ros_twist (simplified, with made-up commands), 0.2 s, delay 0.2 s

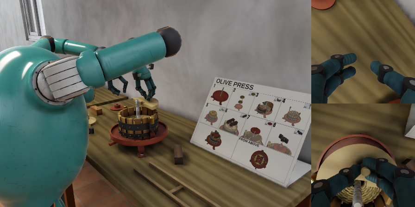R 464 3 1011, 25 -1 -97, 23 -97 7, 2, tips 0 -10 144, 12 8 146, -12 9 146. L 498 302 973, 40 5 -91, 62 -75 23, 20, tips 0 19 145, 12 -18 146, -12 -19 146. Base. Camera -212 -948 1338, 58 76 -30, 79 -61 -3

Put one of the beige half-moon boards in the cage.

right_twist: {linear: {x: -0.007, y: 0.001, z: -0.005}, angular: {x: -0.03, y: 0.06, z: 0.00}}
right_gripper: {position: 0.000}
right_thumb: {thumb_x: 0.000, thumb_y: 0.000, thumb_z: 0.000}
right_index: {index_x: 0.000, index_y: 0.000, index_z: 0.000}
right_middle: {middle_x: 0.000, middle_y: 0.000, middle_z: 0.000}
left_twist: {linear: {x: 0.000, y: 0.000, z: 0.000}, angular: {x: 0.00, y: 0.00, z: 0.00}}
left_gripper: {position: 0.021}
left_thumb: {thumb_x: 0.000, thumb_y: 0.000, thumb_z: 0.000}
left_index: {index_x: 0.000, index_y: 0.000, index_z: 0.000}
left_middle: {middle_x: 0.000, middle_y: 0.000, middle_z: 0.000}
cmd_vel: {linear: {x: 0.000, y: 0.000}, angular: {z: 0.00}}
